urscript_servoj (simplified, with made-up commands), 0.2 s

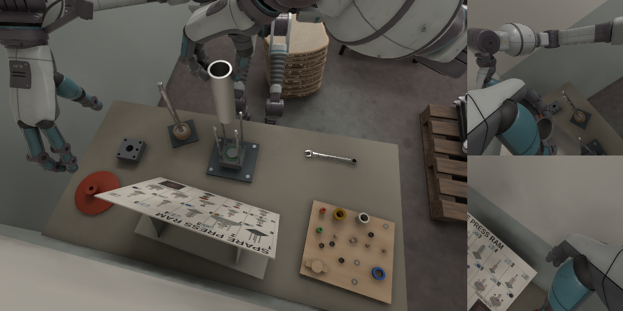R joints 142 52 -73 96 -102 91 -139, 799 -279 384, 0 0 -100, 100 2 0, 119, tips 21 -14 152, 30 130 154, 6 130 155. L joints 140 32 -66 94 121 -84 -22, 643 -21 421, 1 -3 -100, 6 100 -3, 40, tips 22 -27 153, 34 -88 154, 9 -87 154. Torso joints 283. Base. Camera 999 88 789, -42 -13 -90, -16 98 -6
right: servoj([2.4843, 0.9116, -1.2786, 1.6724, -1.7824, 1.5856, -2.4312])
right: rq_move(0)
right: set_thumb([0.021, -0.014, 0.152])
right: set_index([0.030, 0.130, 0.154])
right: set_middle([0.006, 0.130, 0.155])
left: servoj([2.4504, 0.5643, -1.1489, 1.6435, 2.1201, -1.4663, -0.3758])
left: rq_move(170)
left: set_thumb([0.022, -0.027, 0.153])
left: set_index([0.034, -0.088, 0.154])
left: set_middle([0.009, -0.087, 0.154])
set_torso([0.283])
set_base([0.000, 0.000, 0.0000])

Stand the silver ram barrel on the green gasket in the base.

right: servoj([2.4833, 0.9117, -1.2790, 1.6733, -1.7829, 1.5851, -2.4305])
left: servoj([2.4085, 0.5850, -1.1568, 1.6913, 2.0937, -1.4352, -0.3781])
left: rq_move(202)
left: set_thumb([0.024, -0.050, 0.148])
left: set_index([0.032, -0.075, 0.152])
left: set_middle([0.009, -0.077, 0.151])
set_base([0.000, 0.000, 0.0001])
